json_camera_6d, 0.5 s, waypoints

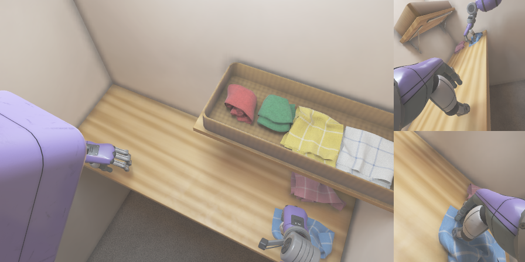R 267 285 896, 6 47 88, 31 -85 43, 15, tips 14 32 124, 21 62 126, 4 62 125, -12 62 122. L -253 119 935, 32 46 82, -95 16 28, 47, tips 15 -16 124, 21 -77 126, 4 -78 126, -13 -78 122. Base. Camera 1748, -5 -49 -87
{"right": {"position": [0.267, 0.285, 0.896], "rotation": [-0.949, -0.246, 0.198, 0.310, -0.846, 0.434], "gripper": 0.015, "thumb": [0.014, 0.032, 0.124], "index": [0.021, 0.062, 0.126], "middle": [0.004, 0.062, 0.125], "ring": [-0.012, 0.062, 0.122]}, "left": {"position": [-0.253, 0.119, 0.935], "rotation": [-0.002, 0.872, -0.489, -0.946, 0.157, 0.283], "gripper": 0.047, "thumb": [0.015, -0.016, 0.124], "index": [0.021, -0.077, 0.126], "middle": [0.004, -0.078, 0.126], "ring": [-0.013, -0.078, 0.122]}, "base": [0.000, 0.000, 0.000]}

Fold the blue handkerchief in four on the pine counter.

{"right": {"position": [0.218, 0.257, 0.915], "rotation": [-0.981, -0.134, 0.140, 0.184, -0.870, 0.457], "gripper": 0.016, "thumb": [0.016, 0.031, 0.125], "index": [0.021, 0.062, 0.126], "middle": [0.004, 0.062, 0.125], "ring": [-0.012, 0.062, 0.122]}, "left": {"position": [-0.252, 0.119, 0.935], "rotation": [-0.002, 0.872, -0.489, -0.946, 0.157, 0.283], "gripper": 0.047, "thumb": [0.015, -0.016, 0.124], "index": [0.021, -0.077, 0.126], "middle": [0.004, -0.077, 0.126], "ring": [-0.013, -0.079, 0.122]}, "base": [0.000, 0.000, 0.000]}
